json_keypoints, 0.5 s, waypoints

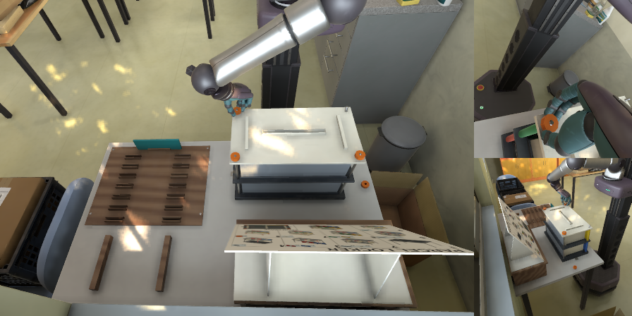R 336 -181 253, 0 0 -100, -75 66 0, 19, tips 14 29 124, 25 62 125, 6 63 125, -10 43 56, -22 42 51. Base. Camera 999 -124 917, -57 -6 -82, -3 100 -6
{"arm": {"points": [336.5, -181.0, 372.5, 350.7, -193.8, 252.5, 321.6, -168.0, 252.6], "thumb": [13.6, 28.7, 124.2], "index": [24.6, 62.3, 125.1], "middle": [5.6, 62.7, 125.1], "ring": [-10.1, 43.3, 55.7], "little": [-21.8, 41.7, 51.3]}, "base": [0.0, 0.0, 0.000]}

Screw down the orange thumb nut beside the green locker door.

{"arm": {"points": [336.4, -181.1, 373.0, 357.6, -199.7, 252.9, 314.8, -161.8, 253.1], "thumb": [14.1, 21.1, 124.4], "index": [24.3, 73.0, 125.4], "middle": [5.5, 72.5, 125.3], "ring": [-10.1, 41.3, 59.7], "little": [-21.3, 40.2, 53.8]}, "base": [-0.1, -0.1, 0.000]}
